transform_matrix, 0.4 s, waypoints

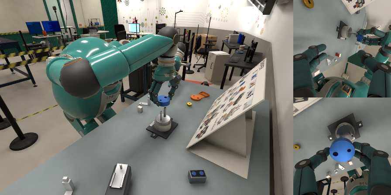R 486 -112 130, -2 0 -100, -53 -85 2, 50, tips 0 -35 145, 12 32 146, -12 32 147. L 457 91 131, 8 -85 -52, 6 -52 86, 74, tips 0 46 146, 12 -45 147, -12 -45 146. Base. Camera 652 -602 433, -38 78 -50, 90 43 -2
right matrix: 0.847 -0.531 -0.024 0.486 -0.531 -0.847 -0.004 -0.112 -0.018 0.016 -1.000 0.130; gripper: 0.050; thumb: 0.000 -0.035 0.145; index: 0.012 0.032 0.146; middle: -0.012 0.032 0.147
left matrix: 0.995 0.056 0.085 0.457 0.102 -0.515 -0.851 0.091 -0.004 0.855 -0.518 0.131; gripper: 0.074; thumb: 0.000 0.046 0.146; index: 0.012 -0.045 0.147; middle: -0.012 -0.045 0.146
base: 0.000 0.000 0.000

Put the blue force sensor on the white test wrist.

right matrix: 0.917 -0.399 -0.022 0.497 -0.400 -0.917 -0.006 -0.129 -0.018 0.014 -1.000 0.128; gripper: 0.035; thumb: 0.000 -0.009 0.138; index: 0.012 0.013 0.142; middle: -0.012 0.012 0.142
left matrix: 0.976 0.194 0.097 0.503 0.217 -0.858 -0.466 0.135 -0.008 0.476 -0.880 0.121
base: 0.000 -0.001 0.000
